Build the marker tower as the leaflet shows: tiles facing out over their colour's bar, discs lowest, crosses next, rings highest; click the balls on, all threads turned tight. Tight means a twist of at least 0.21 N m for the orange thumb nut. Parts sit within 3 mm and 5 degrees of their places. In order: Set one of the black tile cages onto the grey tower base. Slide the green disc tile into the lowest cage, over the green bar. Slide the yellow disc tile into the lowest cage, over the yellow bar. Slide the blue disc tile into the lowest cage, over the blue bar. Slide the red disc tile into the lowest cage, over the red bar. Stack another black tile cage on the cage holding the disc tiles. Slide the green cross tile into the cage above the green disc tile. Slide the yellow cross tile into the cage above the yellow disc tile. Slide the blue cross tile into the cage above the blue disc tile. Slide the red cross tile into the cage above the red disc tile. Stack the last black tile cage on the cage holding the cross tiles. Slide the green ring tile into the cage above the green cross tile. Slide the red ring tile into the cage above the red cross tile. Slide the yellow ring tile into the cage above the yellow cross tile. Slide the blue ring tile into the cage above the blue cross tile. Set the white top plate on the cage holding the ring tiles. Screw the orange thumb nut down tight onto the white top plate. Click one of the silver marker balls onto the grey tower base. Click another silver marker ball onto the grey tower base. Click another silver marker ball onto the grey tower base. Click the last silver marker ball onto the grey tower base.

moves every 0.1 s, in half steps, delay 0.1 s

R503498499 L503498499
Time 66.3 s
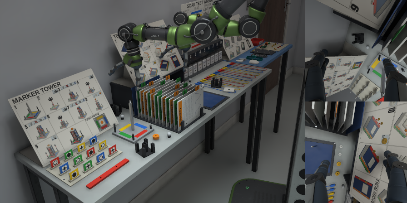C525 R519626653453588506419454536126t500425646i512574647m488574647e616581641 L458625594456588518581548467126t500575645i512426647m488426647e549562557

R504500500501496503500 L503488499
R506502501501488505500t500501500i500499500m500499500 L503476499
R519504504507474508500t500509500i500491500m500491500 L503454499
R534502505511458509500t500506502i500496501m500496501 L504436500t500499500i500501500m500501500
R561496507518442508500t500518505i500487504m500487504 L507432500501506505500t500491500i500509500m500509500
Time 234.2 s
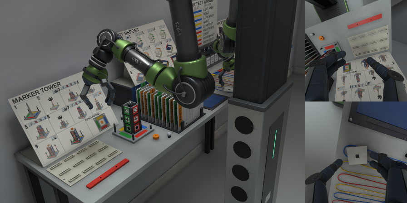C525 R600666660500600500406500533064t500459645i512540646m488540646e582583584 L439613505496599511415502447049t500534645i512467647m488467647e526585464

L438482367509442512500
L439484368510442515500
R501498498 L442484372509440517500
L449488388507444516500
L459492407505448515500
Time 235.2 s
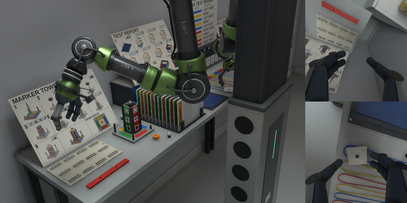C525 R600666660500600500406500533064t500459645i512540646m488540646e582583584 L422609469471595511466500406049t500534645i512467647m488467647e525585474

hold
hold
R499506502
R498516503
R498530503
R500538500499500502500
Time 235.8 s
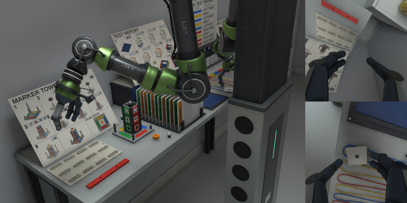C525 R600668661500600500406500533064t500459645i512540646m488540646e582583586 L422609469471595511466500406049t500534645i512467647m488467647e525585474

R501536498
R501526498
hold
Rt500504500i500496500m500496500
Rt500505500i500495500m500495500
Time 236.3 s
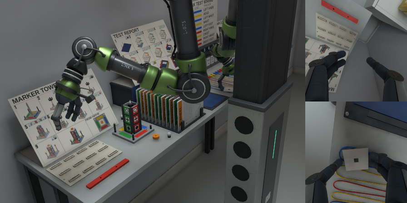C525 R599673661500600500406500533065t500458645i512540646m488540646e582582588 L422609469471595511466500406049t500534645i512467647m488467647e525585474

hold
Rt500505500i500495500m500495500
R502506497t500505500i500495500m500495500
Rt500505500
Ri500495500m500495500
Rt500501500
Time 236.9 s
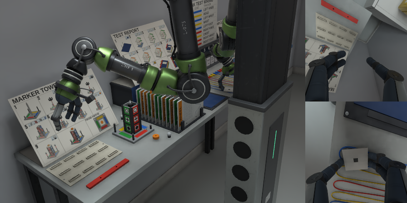C525 R600673661500600500406500533056t500462645i512535646m488535646e582582588 L422609468471595511466500406049t500534645i512467647m488467647e525585474

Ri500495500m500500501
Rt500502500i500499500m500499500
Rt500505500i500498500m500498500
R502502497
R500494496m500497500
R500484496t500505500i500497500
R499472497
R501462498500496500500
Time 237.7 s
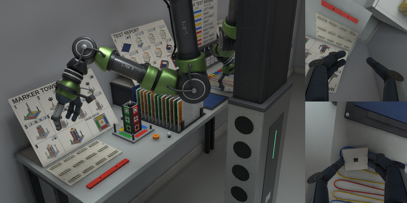C525 R599671661500600500406500533054t500464646i512535647m488535647e582583587 L422609469471595511466500406049t500534645i512467647m488467647e525586474

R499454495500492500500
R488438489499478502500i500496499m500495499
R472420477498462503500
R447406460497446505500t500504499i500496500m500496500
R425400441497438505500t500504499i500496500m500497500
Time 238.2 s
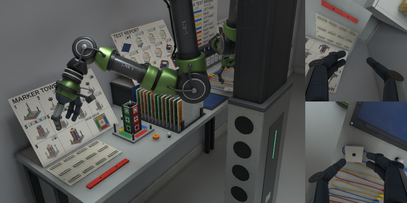C525 R595656658498600499401498513046t500468645i512531646m488530646e581585576 L422609469471595511466500406049t500534645i512467647m488467647e525585474

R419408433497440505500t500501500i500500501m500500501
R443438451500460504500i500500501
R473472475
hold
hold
